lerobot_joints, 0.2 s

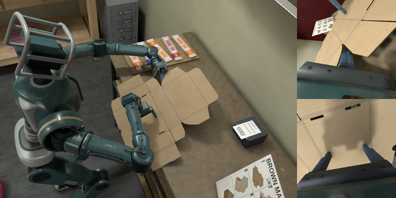R joints 81 38 -90 121 57 -86 -5, 439 -109 845, 40 0 -92, -92 1 -40, 99. L joints 69 23 -70 47 138 -68 3, 611 47 884, 0 -93 -36, 0 36 -93, 0. Torso joints 310. Base. Camera 89 -892 2039, 27 58 -77, 93 -36 5
{"right_j1.pos": 80.9, "right_j2.pos": 38.1, "right_j3.pos": -90.4, "right_j4.pos": 121.5, "right_j5.pos": 57.2, "right_j6.pos": -86.0, "right_j7.pos": -5.0, "right_grip.pos": 90, "left_j1.pos": 69.3, "left_j2.pos": 23.0, "left_j3.pos": -69.8, "left_j4.pos": 46.8, "left_j5.pos": 137.7, "left_j6.pos": -68.2, "left_j7.pos": 3.2, "left_grip.pos": 0, "t1.pos": 310.2, "forward.pos": 0.0, "left.pos": 0.0, "turn_left.pos": 0.0}

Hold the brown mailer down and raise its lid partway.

{"right_j1.pos": 80.2, "right_j2.pos": 36.5, "right_j3.pos": -89.5, "right_j4.pos": 113.9, "right_j5.pos": 65.4, "right_j6.pos": -85.1, "right_j7.pos": -11.2, "right_grip.pos": 90, "left_j1.pos": 69.5, "left_j2.pos": 22.5, "left_j3.pos": -69.8, "left_j4.pos": 45.8, "left_j5.pos": 137.7, "left_j6.pos": -68.6, "left_j7.pos": 3.0, "left_grip.pos": 0, "t1.pos": 309.4, "forward.pos": 0.0, "left.pos": 0.0, "turn_left.pos": 0.0}
